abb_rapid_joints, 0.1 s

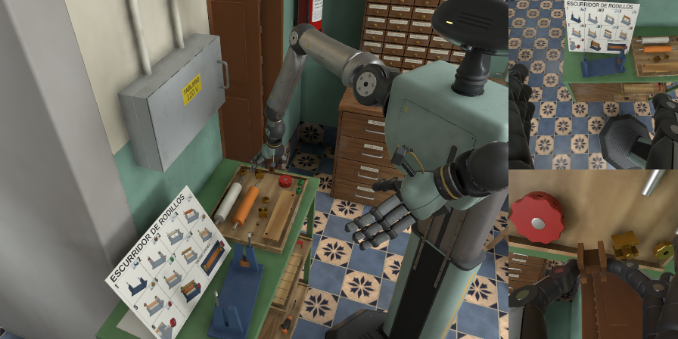R joints 24 98 -95 96 -22 -12 119, 130 -686 86, -7 -24 -97, 87 -49 6, 22, tips 0 -21 144, 23 85 142, 0 19 146, -23 83 144. L joints 103 62 -54 142 -70 17 -143, 414 88 621, 40 -62 -68, -85 -53 -2, 126, tips 0 76 145, 23 -74 147, 0 -74 147, -23 -74 147. Torso joints 941. Base. Camera 890 467 1195, -39 -67 -63, -85 53 -3
T_ROB_R: MoveAbsJ [23.6,98.5,-94.8,96.1,-22.5,-12.2,118.7], vmax, fine, tool0;
T_ROB_R: g_MoveTo 22.2;
T_ROB_R: Set_thumb [0.0,-21.4,144.3];
T_ROB_R: Set_index [23.0,85.3,141.7];
T_ROB_R: Set_middle [0.0,18.6,145.8];
T_ROB_R: Set_ring [-23.0,83.1,143.6];
T_ROB_L: MoveAbsJ [103.0,62.0,-54.3,141.8,-70.5,16.8,-142.7], vmax, fine, tool0;
T_ROB_L: g_MoveTo 126.1;
T_ROB_L: Set_thumb [0.0,75.8,144.9];
T_ROB_L: Set_index [23.0,-74.1,146.5];
T_ROB_L: Set_middle [0.0,-74.1,146.5];
T_ROB_L: Set_ring [-23.0,-74.1,146.5];
Set_torso [941.4];
Set_base [0.0,0.0,0.0];

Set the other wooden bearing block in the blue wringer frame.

T_ROB_R: MoveAbsJ [23.6,98.5,-94.7,96.1,-22.6,-12.1,118.7], vmax, fine, tool0;
T_ROB_R: g_MoveTo 7.7;
T_ROB_R: Set_thumb [0.0,-10.8,140.9];
T_ROB_R: Set_index [23.0,79.8,143.7];
T_ROB_R: Set_middle [0.0,2.4,139.6];
T_ROB_R: Set_ring [-23.0,88.5,139.7];
Set_base [-0.1,0.0,0.0];
